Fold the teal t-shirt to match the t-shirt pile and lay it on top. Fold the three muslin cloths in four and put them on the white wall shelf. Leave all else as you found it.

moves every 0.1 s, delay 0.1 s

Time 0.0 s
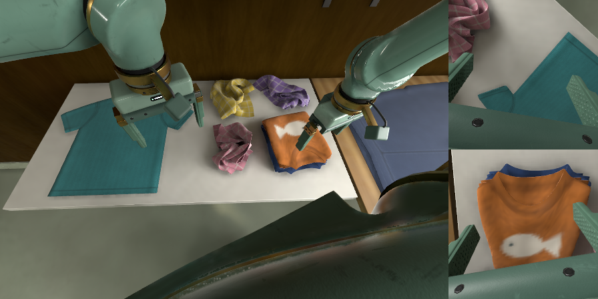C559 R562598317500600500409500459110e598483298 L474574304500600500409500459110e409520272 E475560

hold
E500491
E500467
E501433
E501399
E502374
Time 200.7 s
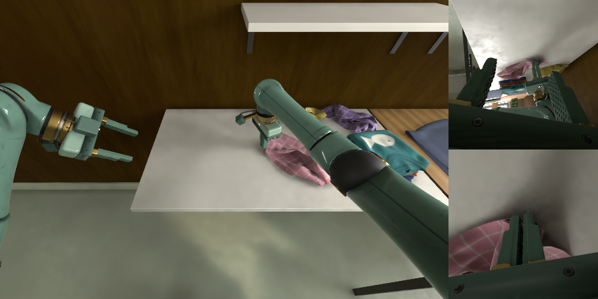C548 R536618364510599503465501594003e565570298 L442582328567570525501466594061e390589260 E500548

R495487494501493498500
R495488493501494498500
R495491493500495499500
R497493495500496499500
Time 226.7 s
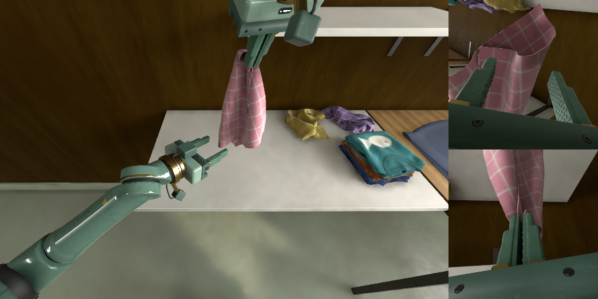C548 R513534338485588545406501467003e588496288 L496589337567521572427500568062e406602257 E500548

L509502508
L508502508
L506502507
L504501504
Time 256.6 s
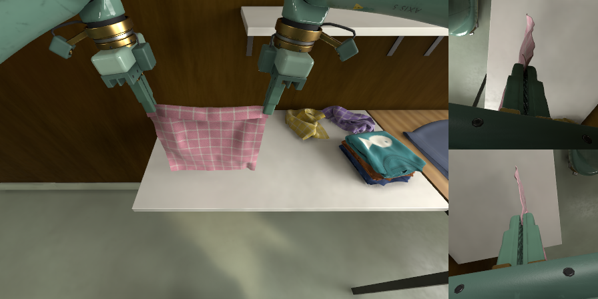C548 R523557331487599499499499400002e592511294 L461557332513599499501501600003e399529293 E500548

L501499499
hold
hold
hold
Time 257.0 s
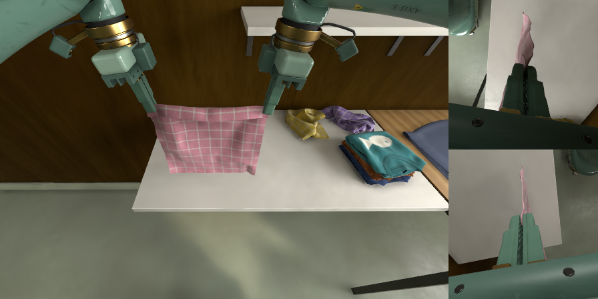C548 R523557331487599499499499400002e592511294 L461557332513599499501501600003e399529294 E500548

hold
hold
hold
hold
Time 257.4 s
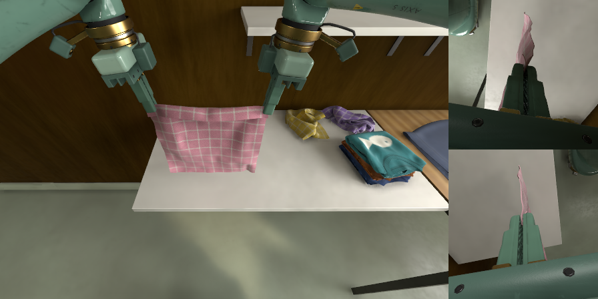C548 R523557331487599499499499400002e592511294 L461557332513599499501501600003e399529294 E500548

hold
hold
hold
hold
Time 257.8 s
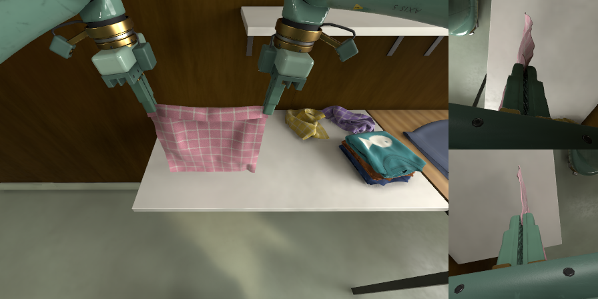C548 R523557331487599499499499400002e592511294 L461557332513599499501501600003e399529294 E500548

hold
hold
hold
hold
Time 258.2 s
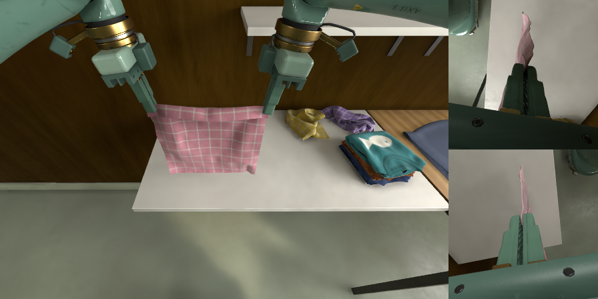C548 R523557331487599499499499400002e592511294 L461557332513599499501501600003e399529294 E500548

hold
hold
hold
R500501494 L500502494
R500504487 L500504487
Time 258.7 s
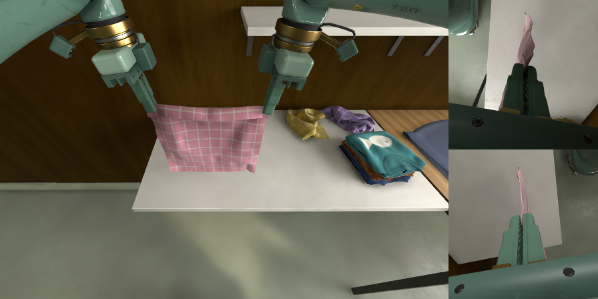C548 R523557331487599499499499400002e593511294 L461557332513599499501501600003e398529293 E500548

R500508480 L499507480
R500510476 L500510477
R500512477500500501500 L500512478
R500512481 L500512480
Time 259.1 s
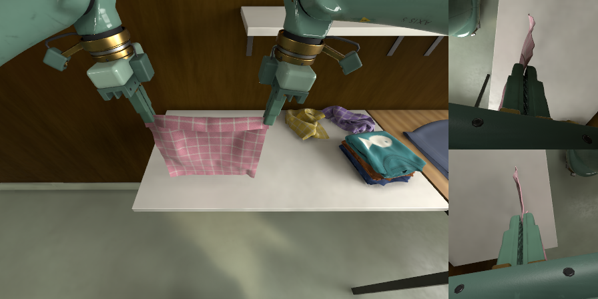C548 R523561323486599500499500400002e597512292 L461561324513599500501500600003e394531291 E500548

R500513484 L500512484500500499500
R500513486 L500513486
R500513489 L500513489
R500512492 L500512493
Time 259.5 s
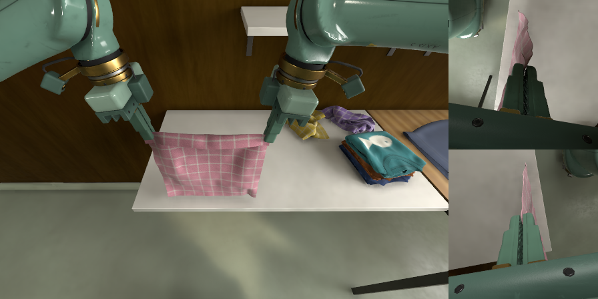C548 R523566317486599500499500400002e599515292 L461566317514599500501500600003e391535288 E500548

R500511499501500500500 L500511500501500500500
R500510505502500500500 L500510506e502512501
R500509512502500500500 L500509511502500500500
R500509515502500500500 L500509515502500501500
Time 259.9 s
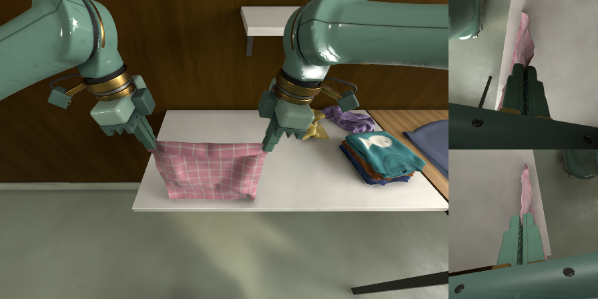C548 R523572318486599501499501400002e599518293 L461571318514599501501499600003e391540289 E500548

R500510516502500500500 L500510516503500501500
R501510517503500500500 L500511516503500500500
R500511517503500500500 L500512516503500500500
R500513517503500500500 L500513517503500500500
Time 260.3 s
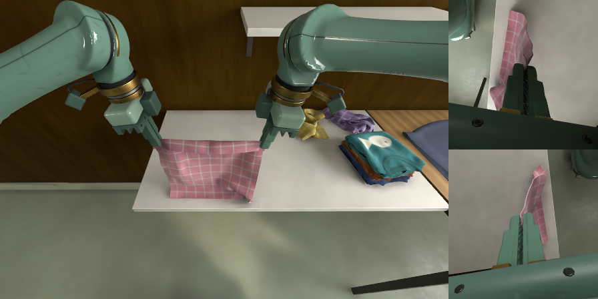C548 R523576325486599504499504400002e598522295 L461576325514599504501496600003e393544290 E500548

R500514518504500500500 L500515518503500500500
R501515518504500500500 L500515518503500500500
R500515518503500500500 L500515518504500500500
R500515518503500500500 L500515518504500500500
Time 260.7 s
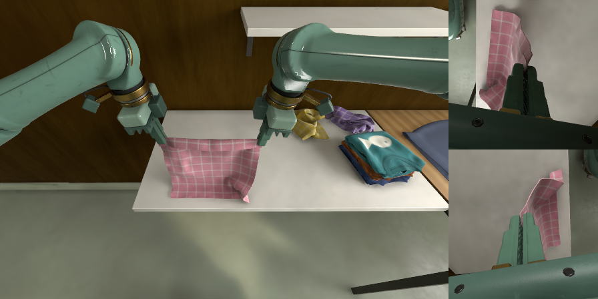C548 R523582332486599508499508400002e596527296 L461582333514599507501492600003e396549291 E500548

R500515518503500500500 L500516518503500500500
R501515518503501500500 L500516518503500500500
R501515518503501500500 L500515517503500500500
R501515517503500500500 L500514516e508515502
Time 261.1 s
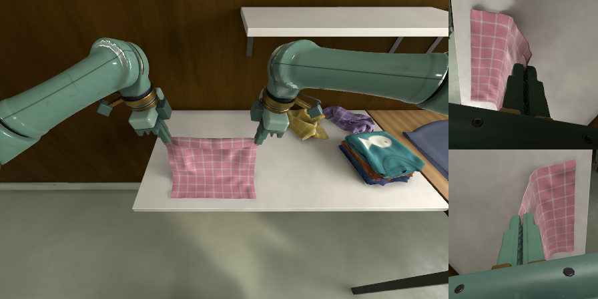C548 R524589340486598512499512401002e594532298 L461589341514598511501488599003e399554292 E500548

R500515517 L500515516502500500500
R500515516502500500500 L500515517502500500500
R500514517 L500515517503500500500
R500515516502500500500 L500515516
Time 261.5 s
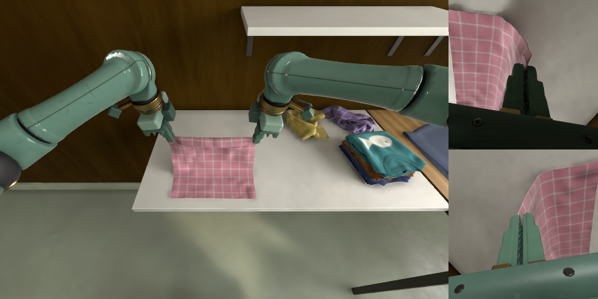C548 R524595347486598514499514401002e591536300 L461595348514598513501486599003e402559293 E500548

R500515517503500500500 L500515516502500500500
R501515515 L501515515502500500500
R500512512502500500500 L500512512
R500509509 L500508509502500500500
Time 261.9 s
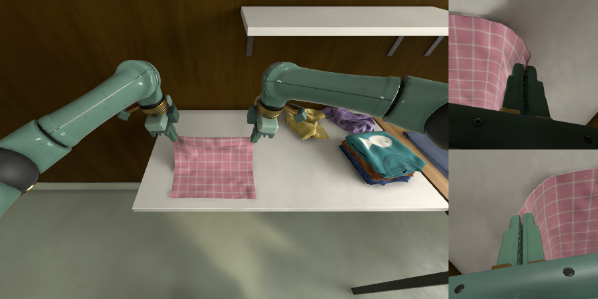C548 R524601354486598516499516401002e588541301 L461601355514598515501484599003e406563294 E500548

R500504505 L500504505
hold
hold
hold
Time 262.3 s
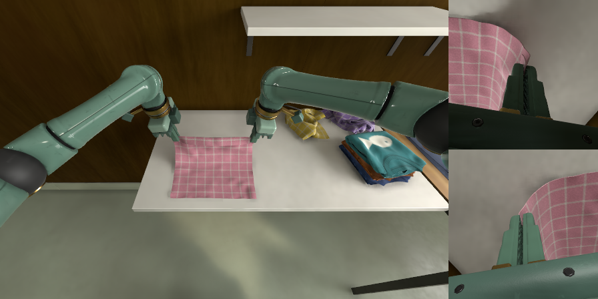C548 R524603356486598517499517401002e587542301 L461603357514598517501483598003e407564294 E500548

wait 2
R500500495499500500500 L500500495499500501500
R499501490498500499500 L499501490497500501500
R499502484496501498500 L499503484495499502500
R499504480494501498500 L499505480494499502500
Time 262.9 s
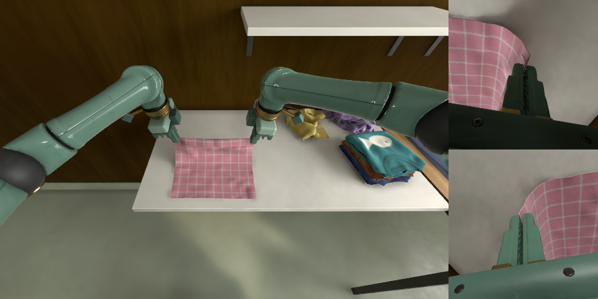C548 R523604354487598515499515401002e588541301 L461604354513598514501485599003e406563293 E500548

R499506478493500498500 L500506478494500502500
R499507477493500497500 L500507478494500503500
R499508477494500497500 L500508477494500503500
R500509477494500498500e500497500 L500509477494500503500
